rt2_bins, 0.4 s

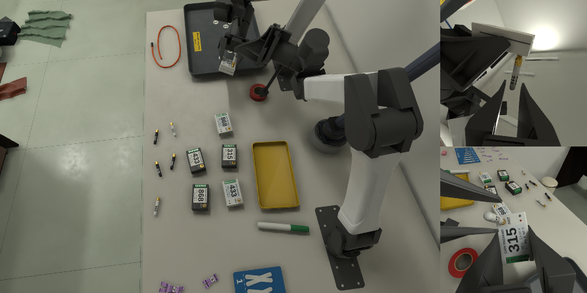R 276 -231 926, 42 79 -45, 91 -34 25, 44. L 248 -225 981, 81 -56 14, 43 74 51, 25. Camera 355 299 1477, -3 -42 -90, -99 12 -2

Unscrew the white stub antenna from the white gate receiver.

0 130 127 128 128 130 128 139 128 129 131 128 127 127 170
